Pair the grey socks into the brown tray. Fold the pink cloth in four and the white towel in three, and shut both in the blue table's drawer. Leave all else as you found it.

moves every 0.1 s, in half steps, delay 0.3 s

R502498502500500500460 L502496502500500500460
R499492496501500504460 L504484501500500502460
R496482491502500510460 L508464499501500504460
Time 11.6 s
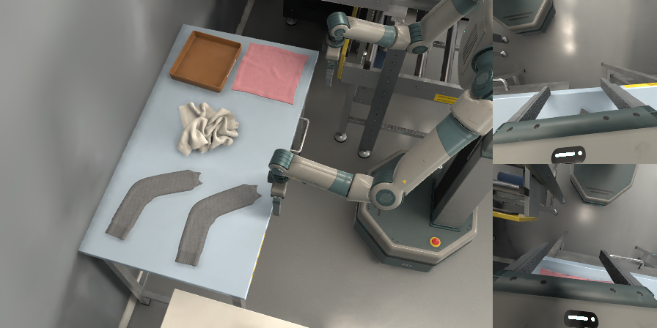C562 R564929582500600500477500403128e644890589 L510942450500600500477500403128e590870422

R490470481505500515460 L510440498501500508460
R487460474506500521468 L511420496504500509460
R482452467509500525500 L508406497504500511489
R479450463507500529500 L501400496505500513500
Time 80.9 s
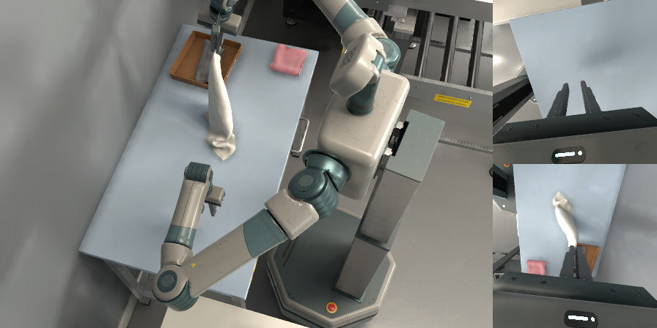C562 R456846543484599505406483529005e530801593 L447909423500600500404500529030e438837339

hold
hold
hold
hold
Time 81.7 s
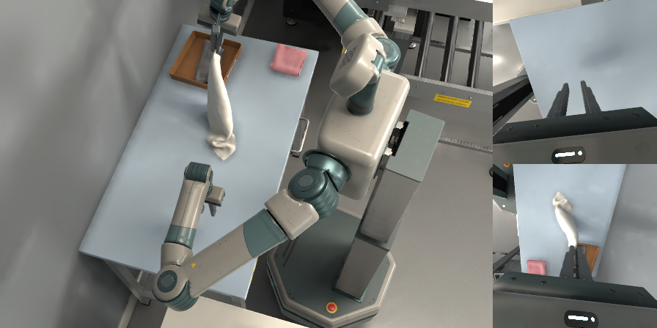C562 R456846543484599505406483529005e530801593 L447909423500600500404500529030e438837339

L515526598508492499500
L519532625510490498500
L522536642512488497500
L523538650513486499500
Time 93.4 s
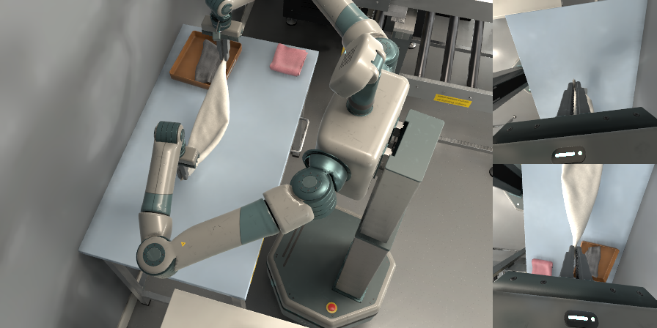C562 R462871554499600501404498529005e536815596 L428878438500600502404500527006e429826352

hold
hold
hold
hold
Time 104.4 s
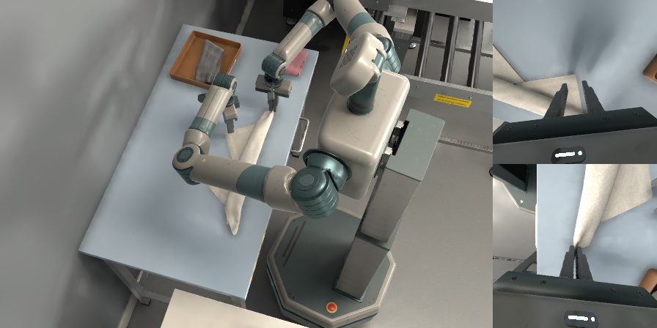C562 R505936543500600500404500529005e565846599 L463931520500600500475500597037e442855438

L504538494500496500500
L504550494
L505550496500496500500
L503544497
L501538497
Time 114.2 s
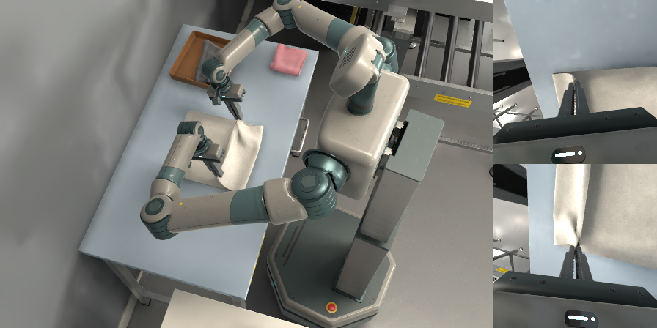C562 R471927527529595490409531528005e518843579 L453927466529595491409530528004e425843391

R478536510 L476536506
hold
hold
R503502501 L504502498500500500500
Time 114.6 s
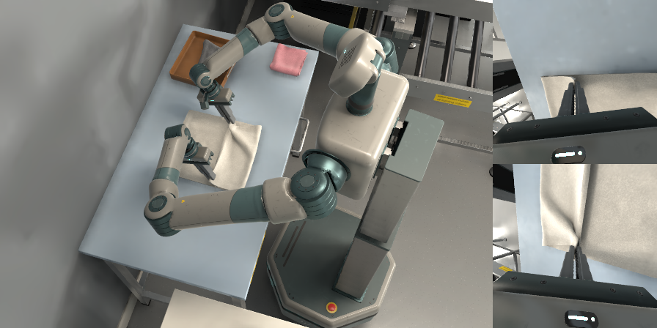C562 R463936529535593489411537527005e512848572 L446936468535593489411537527004e427846395

hold
hold
R503500503500500500526 L505500498499502498528
R505500502
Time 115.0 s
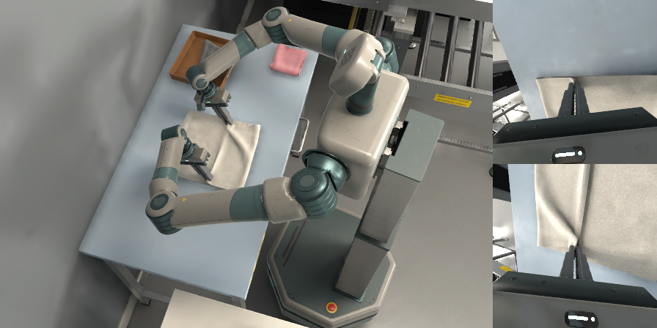C562 R462937530536593489412538527005e512848571 L445938469535593489411537527004e427847396

hold
L504498500500500500500
R502496499 L500494500
R486474504502500504500 L486474504501500502500
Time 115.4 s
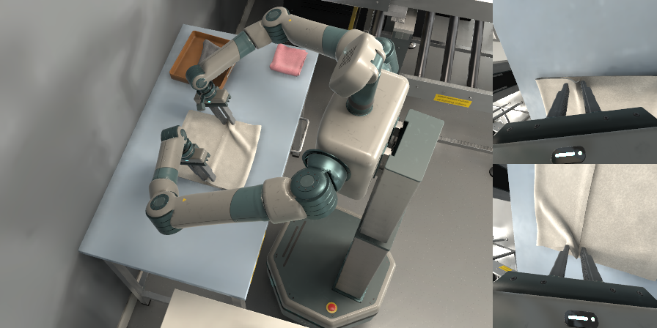C562 R462938530536593489412538527031e512848571 L445938468536593489411537527032e427847396

R467452510502500505500 L467452510502500505500
R433434521504500514500 L435436520503500512500
R404434530506500519500e462450484 L402434531507500521500
R379450539510500528500 L373450539509500529500e487450525
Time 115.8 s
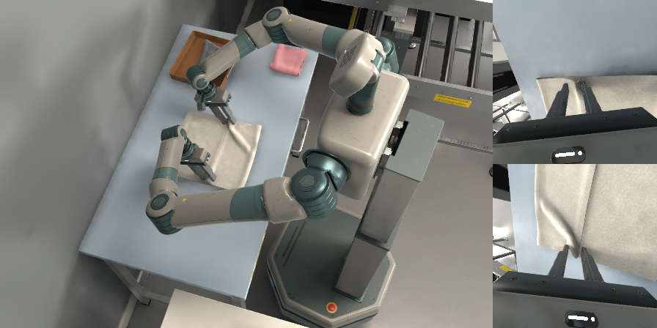C562 R461936530535593489411537527031e511847572 L444936469535593489411537528032e427846396

R361470542511500535500 L354470546511500535500e491460535
R354488546513500538500 L346488547511500539500e496470539
R355500547513500538500 L348498546513500538500e498484545
R376518540512500536500 L370516538512500536500
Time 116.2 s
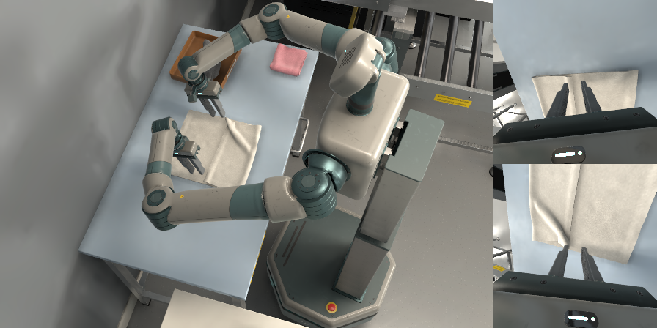C562 R447927535526596492408527529031e506840569 L429928473526596492408527529032e424838398

R405530532509500531500 L401530529509500531500
R443530519508500523500 L440532518
R471520509
hold
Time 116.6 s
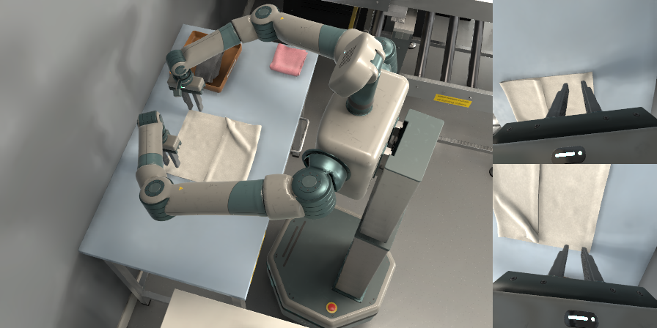C562 R425928542508600498405508530031e501839563 L407928480507600498405508530032e424837403

L500500500502500504500
L502498499
hold
R502502499500500500505 L502502499501500502505
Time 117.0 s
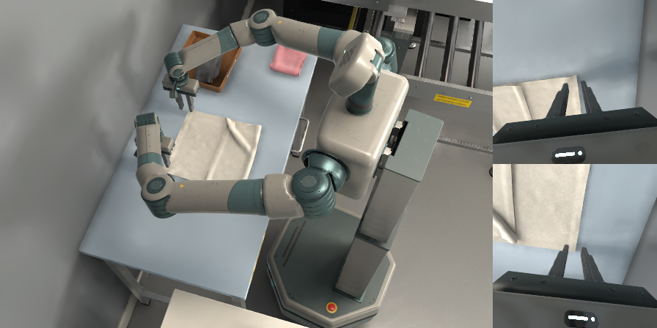C562 R420931543500600500405500530031e500841562 L401932482501600499404501530032e425838404

R502516499 L501518502
R504534498 L501534502500502500500
R504542498 L501544502
R504544498 L500544500
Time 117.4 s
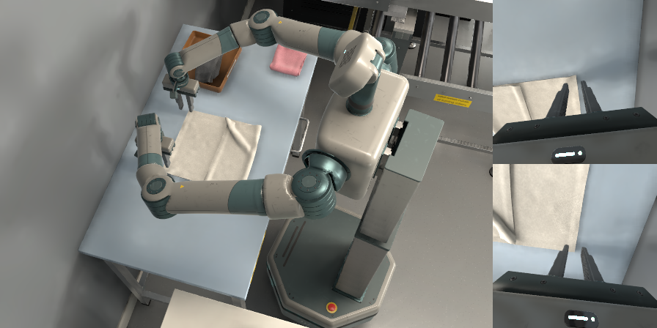C562 R420932543500600500405500530036e500841562 L401932482500600500404500530037e425838404

R502540499 L502540499
R503536501 L502534499
R503524501 L504524498
L502514499
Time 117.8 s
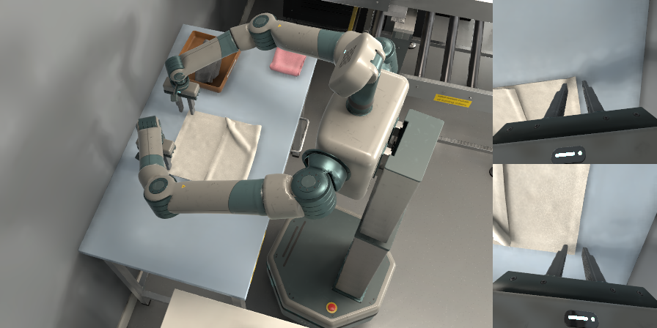C562 R420938543500600500405500530036e500845559 L400938482500600500405500530037e426842406

hold
hold
R504508500500502500500
hold
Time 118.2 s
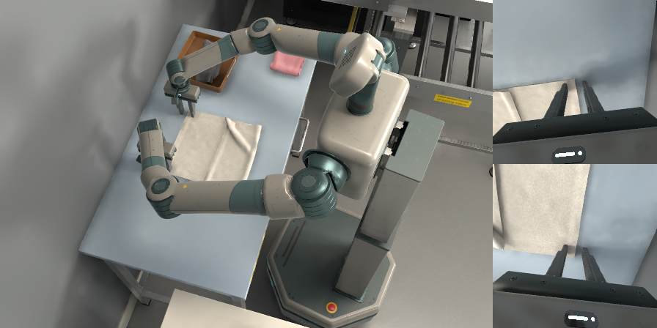C562 R420941543500600500405500530036e500847558 L401941482500600500405500530037e427844407

hold
hold
R504508500500500500463 L502508499501500502463
hold
hold
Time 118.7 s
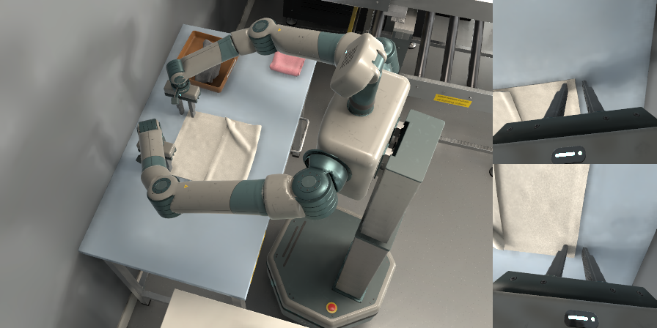C562 R420941543500600500405500531036e499847558 L400941482501600500405501530037e427844407

hold
hold
hold
R520488495502500504500 L518490492499500503500
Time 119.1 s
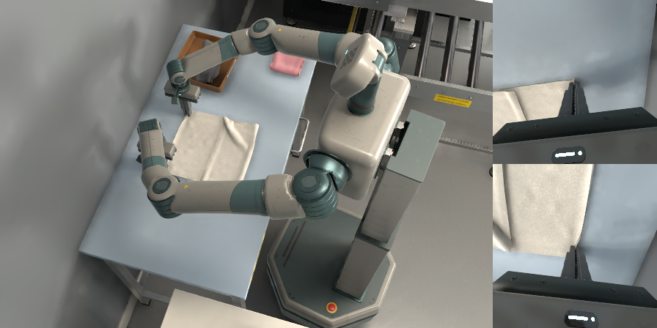C562 R420941543500600500405500531002e500847558 L401941482500600500405500531003e427844407

R536468488502500505500 L536470486501500506500e489476470
R560440482503500507500e548462579 L559442480501500508500
R577416477502500510500 L576418475502500510500
R589400473502500510500 L587402470504500509500
R594398471502500510500 L591400468502500510500
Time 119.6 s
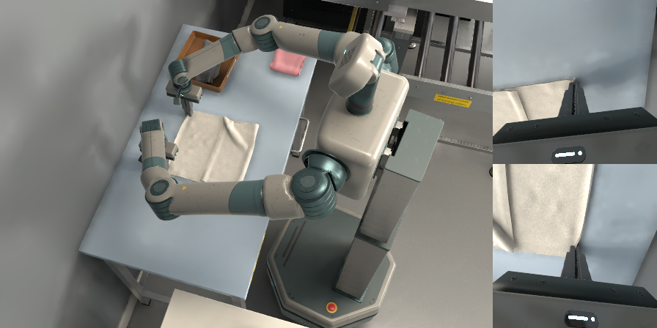C562 R423938542498600501405498530002e504845564 L404939481498600501405498530003e426841403

R592398470502500510500 L587400470502500510500
R590402471501500508500 L587402470502500510500
R594408471504500509500e553454555 L590408471502500510500
R600418469504500509500e552460549 L597420468502500510500
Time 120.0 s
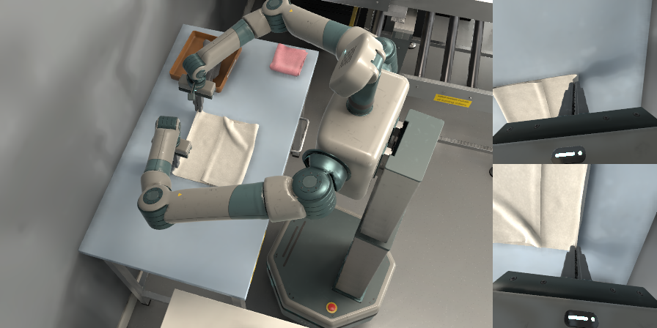C562 R436923538492600503405491530002e514837578 L417924477492600503405491531003e423834393

R604446467505500511500e554478544 L601448466503500512500
R605478466504500514500e552498534 L601480466504500514500
R598516469504500514500 L595516468504500514500
R590542471504500514500 L588542472503500512500
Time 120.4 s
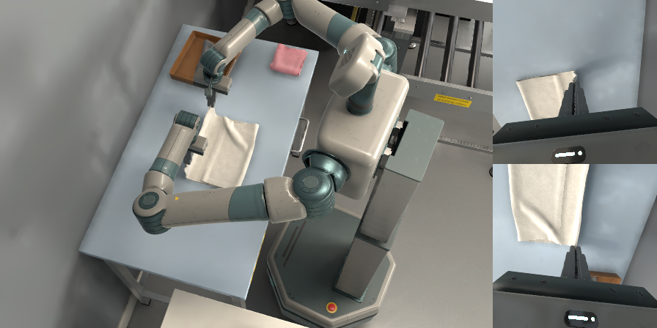C562 R448912534487599504406486530002e520832585 L429912473487599504406486530002e422829389

R584558473503500512500e552572509 L582558472503500512500e511552515
R580566473503500512500e560596502 L578566474503500512500
R578568474503500512500e572620494 L578568474505500511500
R579570476505500511500e579628486 L578568474505500511500
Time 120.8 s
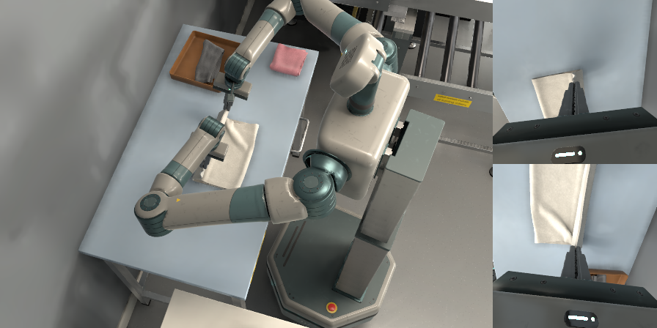C562 R464915529479598507407478529002e531836590 L445915468479598506407478530002e423833389

R577570477506500513500e588628481 L578568474505500511500
R576570475506500513500e593624474 L576568475503500512500
R571564477506500513500e591610473 L568564476503500512500
R562554481e583592474 L561554479502500510500
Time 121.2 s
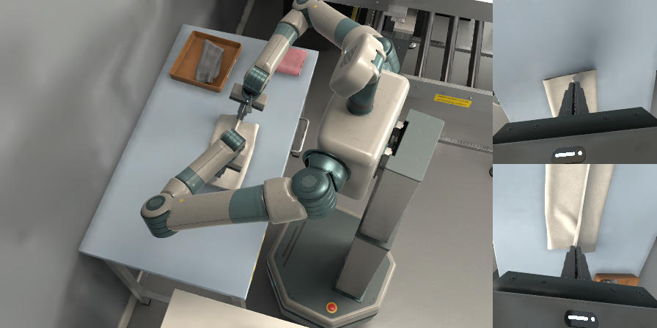C562 R476926525474596508408472529002e542854589 L456926464474596509409472529002e426844392

R543536488503502507500 L542536486503500507500
L525520491
hold
L503502497
